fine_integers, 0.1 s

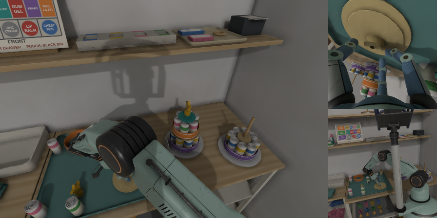R 497 195 44, -6 -54 -84, 99 -12 0, 51, tips 0 -68 147, 13 8 148, -15 9 149. Base. Camera 52 178 729, 72 -29 -63, -37 -93 0
49743,19452,4443,20143,17861,-5959,5123,0,-6755,14678,1335,773,14836,-1545,897,14882,0,0,0

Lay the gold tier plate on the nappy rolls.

49744,19466,3283,20148,17873,-5938,4457,0,-6725,14685,984,558,14715,-1039,594,14723,7,5,0
